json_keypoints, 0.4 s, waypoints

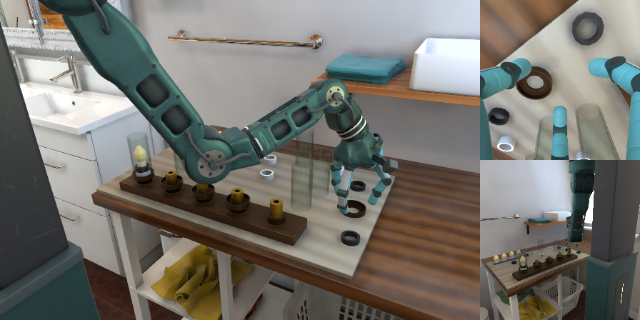R 451 -302 82, -1 1 -100, -46 89 1, 69, tips 0 -43 152, 37 21 152, -37 22 153. Base. Camera -256 -492 528, 74 51 -44, 55 -84 -4
{"arm": {"points": [451.8, -302.9, 201.8, 471.8, -341.9, 81.5, 430.6, -262.5, 82.2], "thumb": [0.0, -43.0, 152.0], "index": [37.1, 21.4, 152.1], "middle": [-37.5, 21.6, 152.7]}, "base": [0.0, 0.0, 0.000]}

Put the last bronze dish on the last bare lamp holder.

{"arm": {"points": [501.0, -292.3, 182.2, 520.7, -332.6, 62.4, 481.9, -252.6, 62.0], "thumb": [0.0, -43.2, 152.0], "index": [37.3, 21.6, 152.1], "middle": [-37.2, 21.9, 152.7]}, "base": [0.0, 0.0, 0.001]}
